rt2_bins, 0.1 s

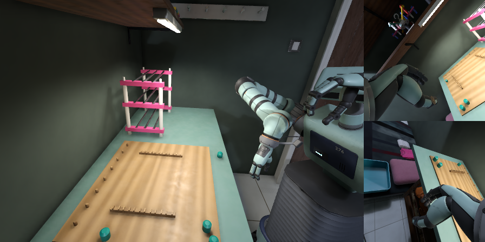R 479 10 71, -26 -5 -96, 90 34 -26, 38, tips 12 14 105, 18 64 105, 4 64 105. L 541 170 384, 42 -7 -90, -89 16 -43, 40, tips 13 -11 105, 17 -64 105, 4 -65 106. Base. Camera 895 430 512, -21 -88 -42, -98 21 4

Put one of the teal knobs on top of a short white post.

0 131 120 129 115 128 120 137 128 128 128 128 128 128 128 128 128 128 128 128 128 128 128 127 128 128 128 128 128 128 128 128 128 128 128 128
